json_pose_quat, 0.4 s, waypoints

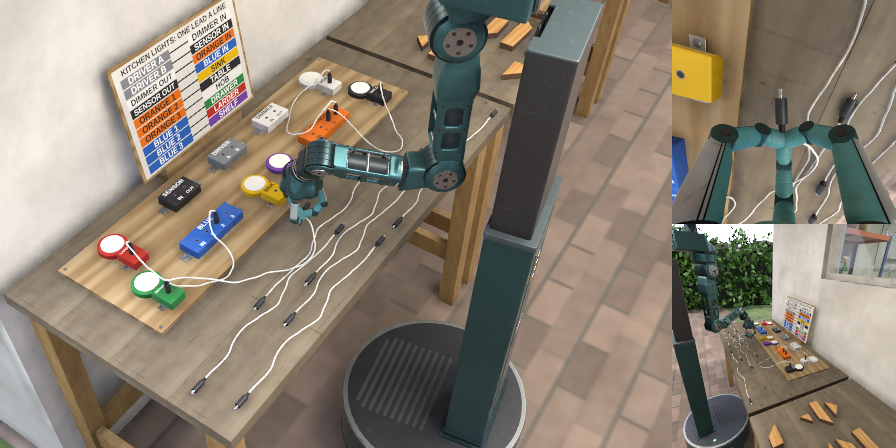R 365 88 38, 0 0 -100, -91 41 0, 0, tips 0 -5 135, 6 3 136, -6 3 136. Base. Camera -243 1250 1346, 29 -64 -71, -91 -42 1
{"arm": {"position": [0.365, 0.088, 0.038], "rotation": [0.001, 0.544, -0.839, -0.002], "gripper": 0.000, "thumb": [0.000, -0.005, 0.135], "index": [0.006, 0.003, 0.136], "middle": [-0.006, 0.003, 0.136]}, "base": [0.000, 0.000, 0.000]}

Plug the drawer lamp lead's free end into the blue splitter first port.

{"arm": {"position": [0.366, 0.089, 0.045], "rotation": [0.000, 0.548, -0.836, -0.001], "gripper": 0.002, "thumb": [0.000, 0.005, 0.127], "index": [-0.010, -0.006, 0.122], "middle": [0.010, -0.006, 0.122]}, "base": [0.000, 0.000, -0.001]}
